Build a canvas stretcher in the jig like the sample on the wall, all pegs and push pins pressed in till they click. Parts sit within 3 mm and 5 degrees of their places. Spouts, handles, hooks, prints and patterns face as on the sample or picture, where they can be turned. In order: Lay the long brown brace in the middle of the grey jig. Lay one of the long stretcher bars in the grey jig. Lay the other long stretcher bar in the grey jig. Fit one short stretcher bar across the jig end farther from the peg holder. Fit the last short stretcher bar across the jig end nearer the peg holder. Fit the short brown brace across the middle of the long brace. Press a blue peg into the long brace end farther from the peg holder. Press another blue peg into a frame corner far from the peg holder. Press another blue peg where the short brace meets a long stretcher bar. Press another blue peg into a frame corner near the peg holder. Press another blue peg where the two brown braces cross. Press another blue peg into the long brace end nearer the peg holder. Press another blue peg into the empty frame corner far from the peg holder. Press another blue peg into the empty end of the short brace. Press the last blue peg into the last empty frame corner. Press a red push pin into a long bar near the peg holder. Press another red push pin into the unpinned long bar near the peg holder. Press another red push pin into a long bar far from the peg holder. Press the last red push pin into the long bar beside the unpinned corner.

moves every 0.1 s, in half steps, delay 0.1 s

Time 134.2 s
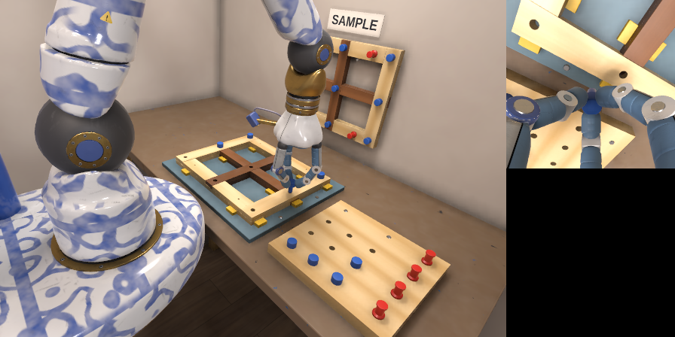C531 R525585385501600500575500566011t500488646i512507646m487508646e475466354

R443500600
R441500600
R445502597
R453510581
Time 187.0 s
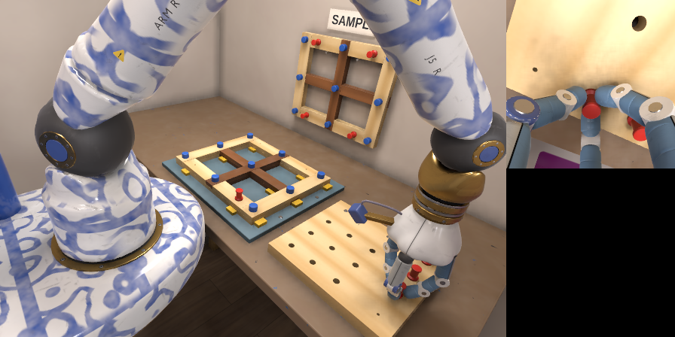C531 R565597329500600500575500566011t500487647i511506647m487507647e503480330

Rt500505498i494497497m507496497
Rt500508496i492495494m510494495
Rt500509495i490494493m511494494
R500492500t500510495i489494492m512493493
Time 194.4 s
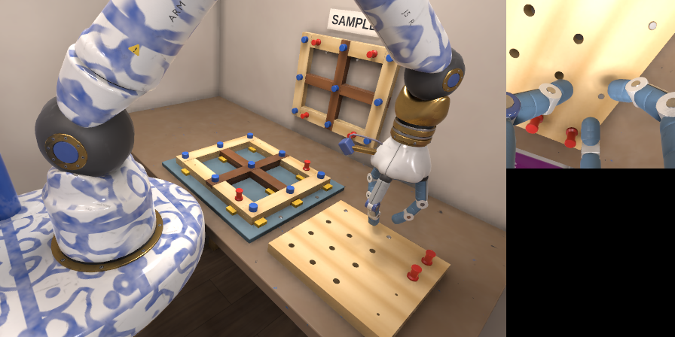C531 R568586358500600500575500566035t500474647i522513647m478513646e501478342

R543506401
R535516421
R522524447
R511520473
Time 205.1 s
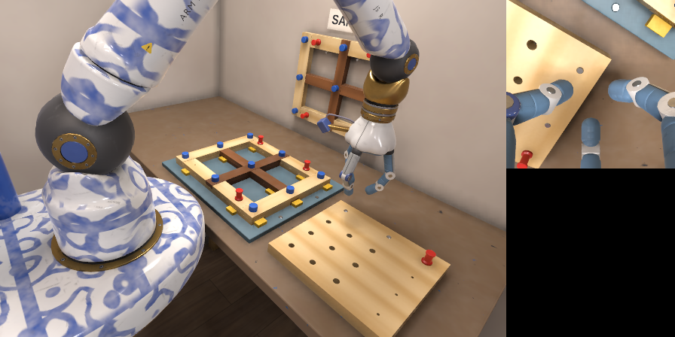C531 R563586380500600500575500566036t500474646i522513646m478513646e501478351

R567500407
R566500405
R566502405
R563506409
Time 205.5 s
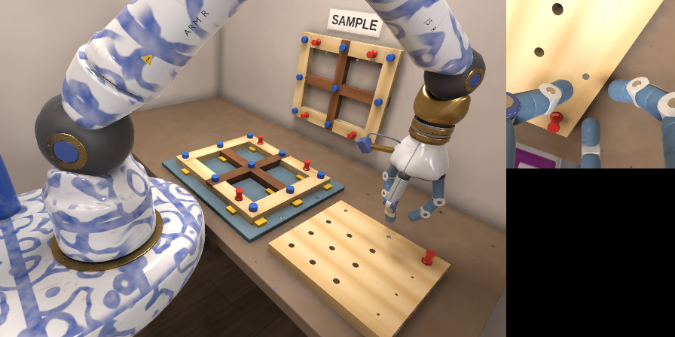C531 R576586360500600500575500566036t500474646i522513646m478513646e507483342

R552516426
R537524450
R518518476
R505508493
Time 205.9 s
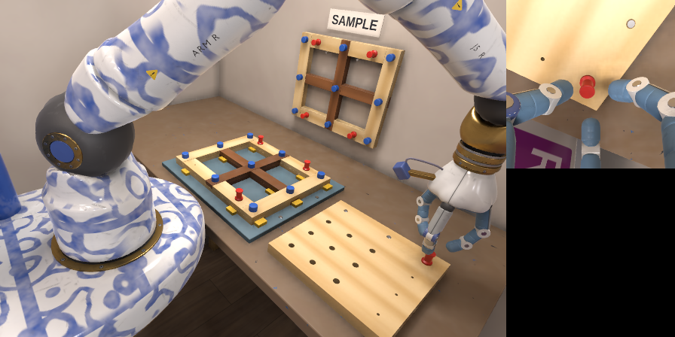C531 R586589347499600500575500566036t500474646i522513646m478513646e514490336

hold
hold
R496512501t500502500i498499500m501499500
R494526501t500505500i496498500m503498500
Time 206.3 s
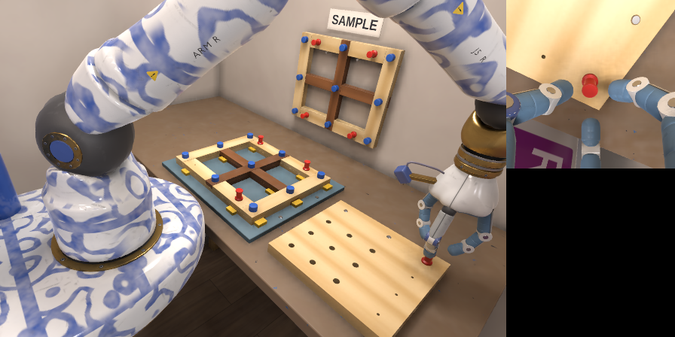C531 R586590346500600500575500566036t500474646i522513646m478513646e514490336

R496534501i496498500
R498530500t500505500i496497500m503498500
R498518500t500505500i496497500m503498500
R498506500t500505500i496497500m503498500
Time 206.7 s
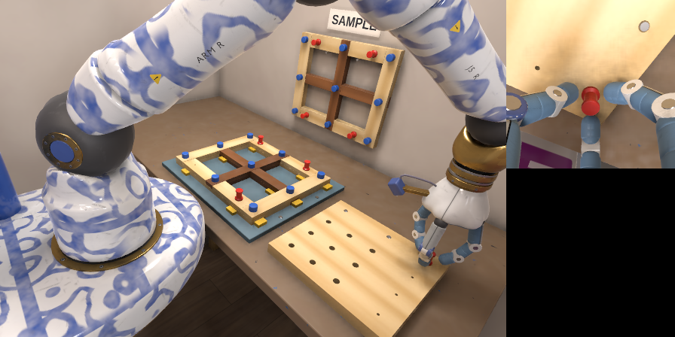C531 R586596346500600500575500566026t500480646i518510646m481511646e516492336

Rt500505500i496498500m503498500
Rt500505500i496498500m503498500
Rt500505500i496498500m503498500
Rt500505500i496497500m504498500
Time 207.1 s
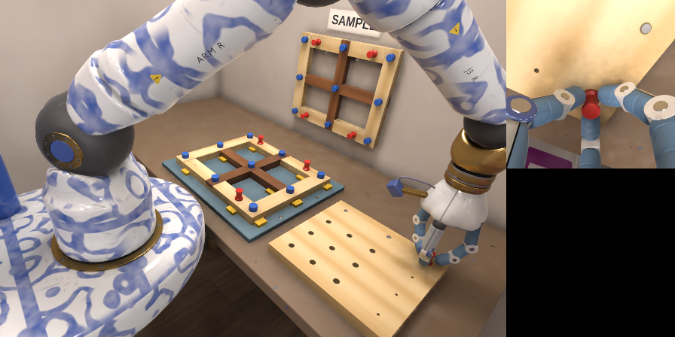C531 R585597346500600500575500566015t500487646i513508647m484509646e516492336

Rt500505500i496497500
Rt500503500i495497500m504498500
Rt500503499i496498498m503498499
Rt500508495i489494493m510494494
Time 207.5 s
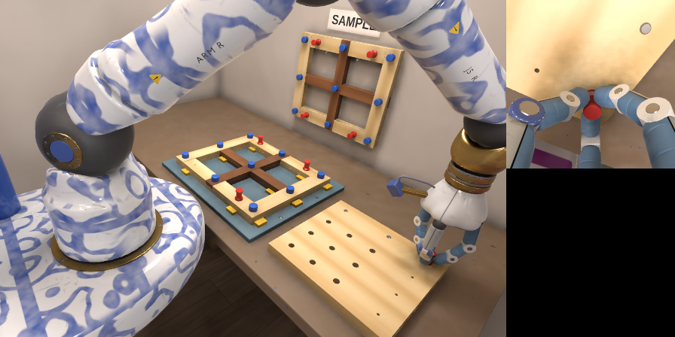C531 R585596346500600500575500566009t500490647i511506648m487508647e516492336

Rt500514492i483491488m516491490
Rt500515491i482490487m518490488
Rt500514492
Rt500509495i488494493m512493493
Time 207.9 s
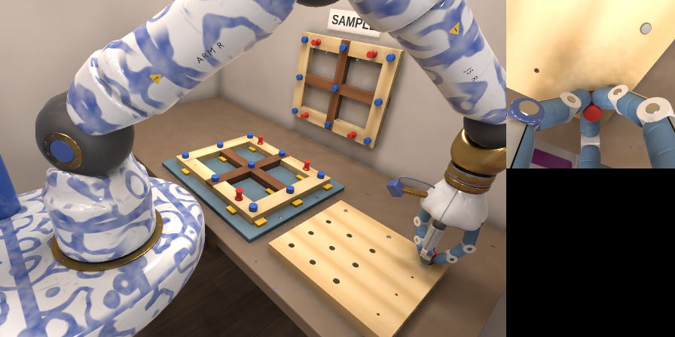C531 R585597346500600500575500566006t500492646i509505646m488507646e516492336

hold
R500490500
R500480500
R500468500
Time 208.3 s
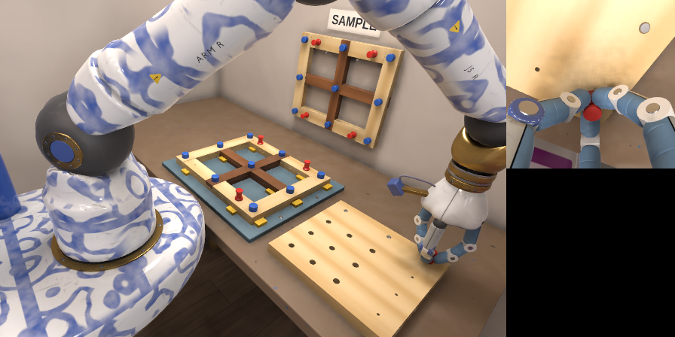C531 R585595346500600500575500566006t500491646i509505646m487507646e516492336

R496458503
R477450515
R451448531
R424464546
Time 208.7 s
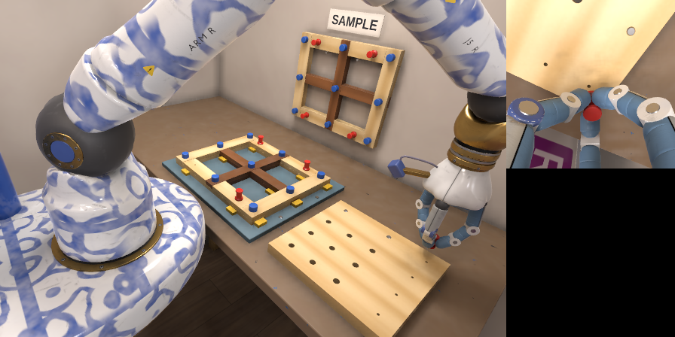C531 R582586348500600500575500566006t500491646i509505646m487507646e512488336

R409486555t500511494i486493491m515492491
R402498559t500512493i484492490m516491490
R398500562t500514492i483491489m518490489
R400500559
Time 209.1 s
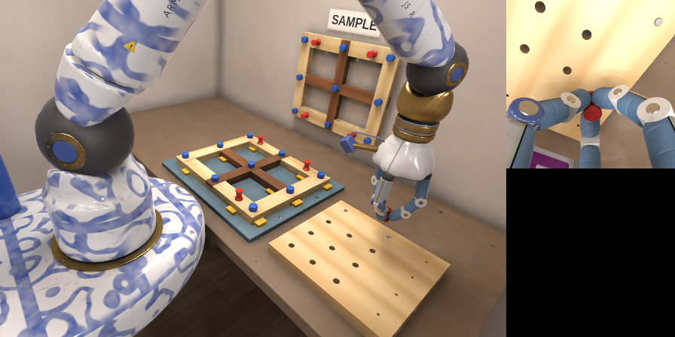C531 R564583360501600500575499566006t500492646i509505646m487507646e500477341

R400500559
R400500561
R400500561
R402500561
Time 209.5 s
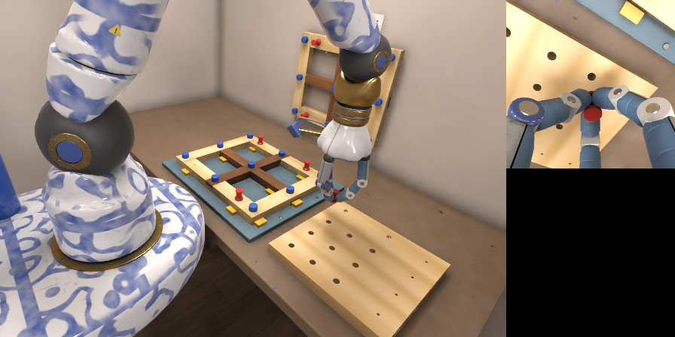C531 R543584373501600500575499566006t500492646i509505646m488507646e487469346

R400498559
R402498559
R402500561
R402500561
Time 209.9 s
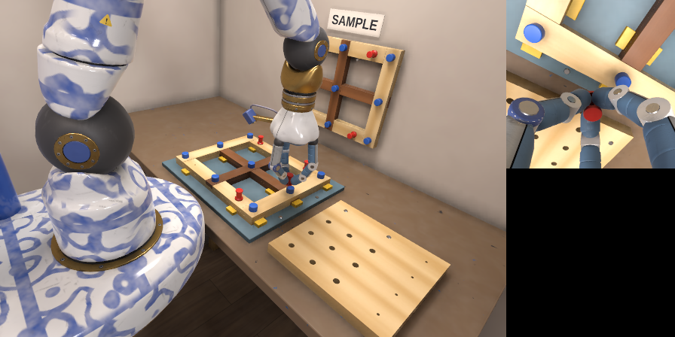C531 R522583385501600500575499566006t500492646i509505646m488507646e476465350

R400500561
R400500559
R402500561
R402500561
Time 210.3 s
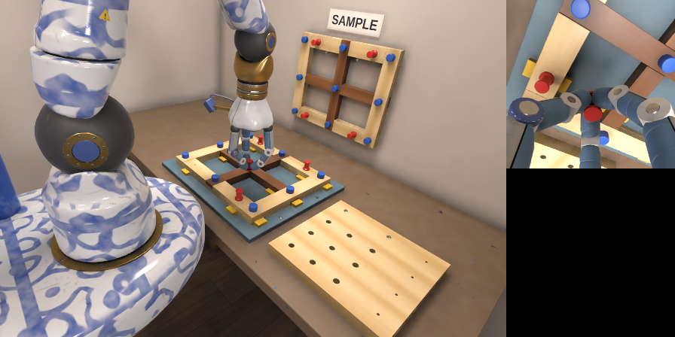C531 R502584398501600500575499566006t500492646i509505646m488507646e467463352

R403500563500500502500
R403500563
R406506560
R428518548e519510531
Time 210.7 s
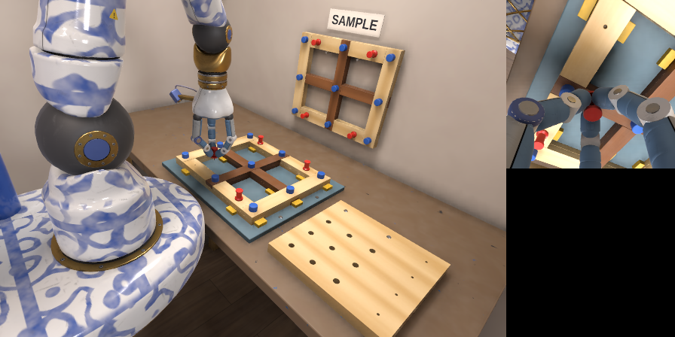C531 R481584410501600500575500566006t500492646i509505646m488507646e463463356

R450530533
R475522517
Rt500511494i485493491m516492491
R500500500t500508496i488494493m513493493
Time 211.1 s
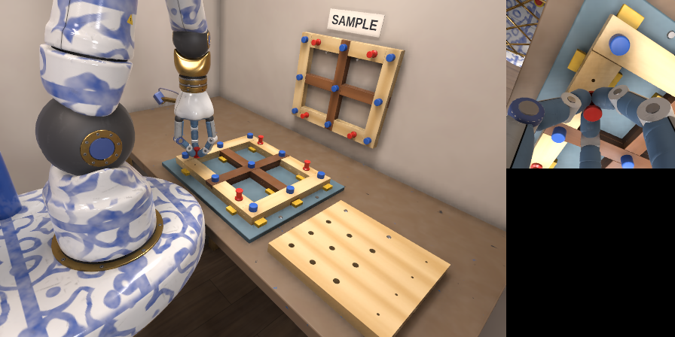C531 R472588416500600500575500566006t500492646i509505646m488507646e466465362

hold
hold
hold
R495508503
R491516506
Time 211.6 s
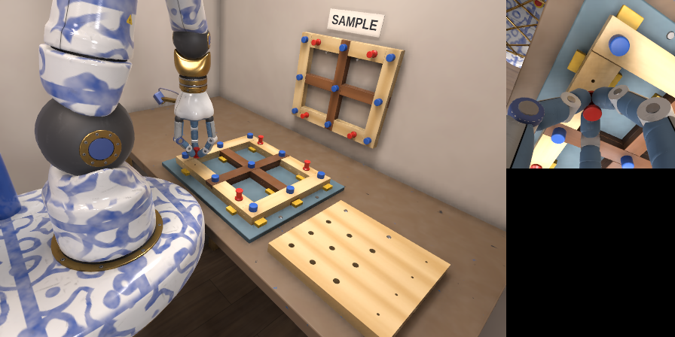C531 R472588416500600500575500566006t500491646i509505646m487507646e467465362

R493518506
R498518502
R500516500
R500516500
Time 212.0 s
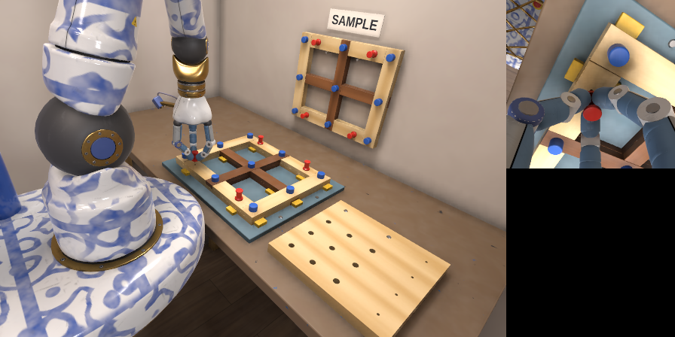C531 R471592417500600500576500566006t500491646i509505646m487507646e468466365

hold
R500506498t499510494i486493492m515492491
Rt499512494i484492491m517491490
Rt499513493i483491489m518490488
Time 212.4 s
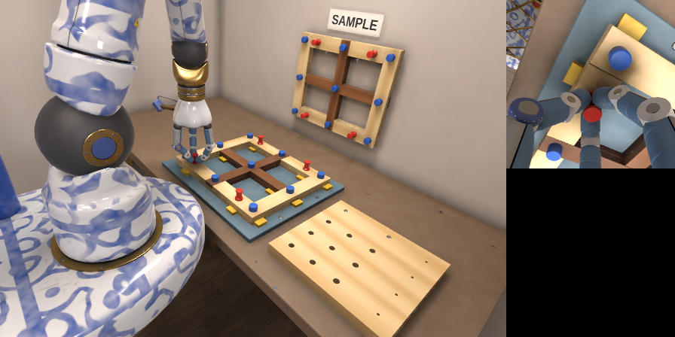C531 R471593417500600500575500566006t500491646i509505646m488507646e469467366

Rt499513493
R500512500t499513493
R500518500t499513493m518491489
R500522500
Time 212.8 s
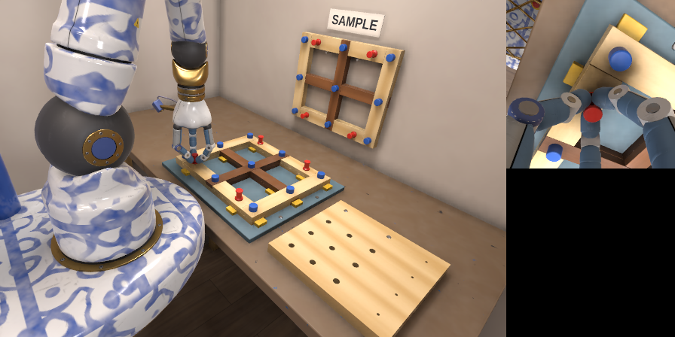C531 R471594417500600500575500566006t500492646i509505646m488507645e469467367

R500524498i483490488m517490490
R500520500
hold
R502516500
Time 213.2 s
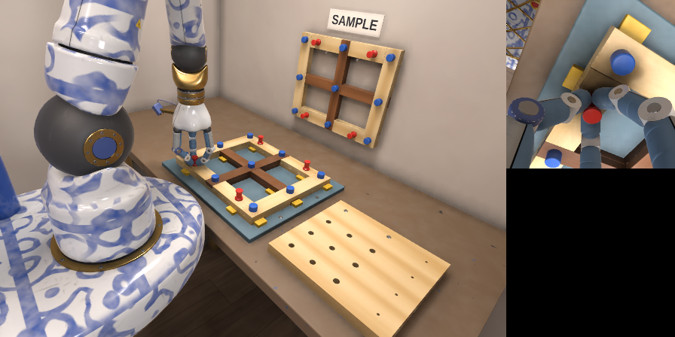C531 R471595417500600501575499566006t500492645i509505645m487507645e470468368

hold
Rt500510494i487492492m513493493
R502510500t500503498i495497498m505497498
R502504500t500499500i501500500m499500500
R502500500t500499500i501501500m499501500
R500496500t500499500i501501500m499501500
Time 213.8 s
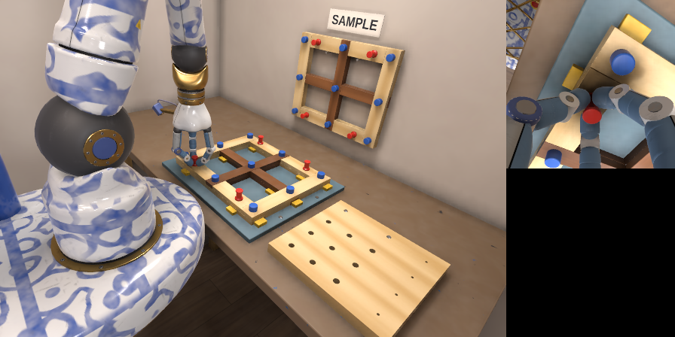C531 R471595417500600500575500566008t500490646i511505645m486507645e470468368

R500494500t500498500i501502500m498501500
R500494500t500493500i505504500m495503500
Rt500486501i510506501m489507501
Rm491505501
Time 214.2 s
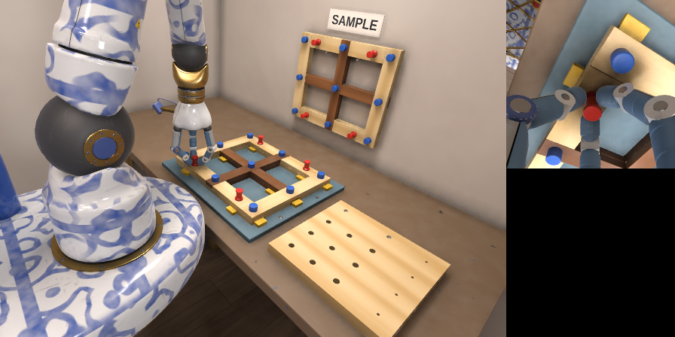C531 R471594417500600500575500566018t500485646i514508645m483510645e470467367

Rt500492500i507504501m496503501
Rt500497500m500500501
R500494500t500497500i503502500m500500501
R499462504t500492500i507504500m495503500
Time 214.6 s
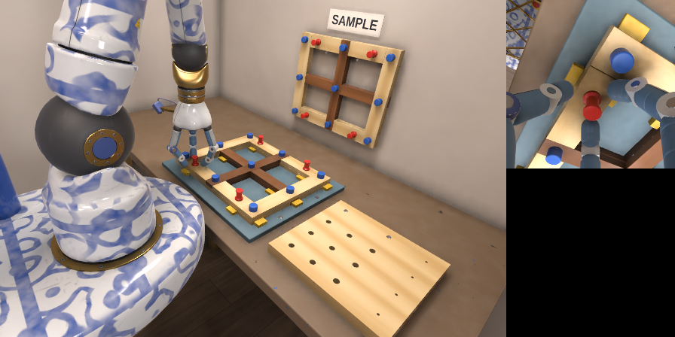C531 R471594417500600500575500566036t500474646i522513647m476513647e470467367

R493426507t500487500i511507500m490506500
R487402515t500485500i513508500m487507500
R480396522t500490500
R481408524i505503500m495503500
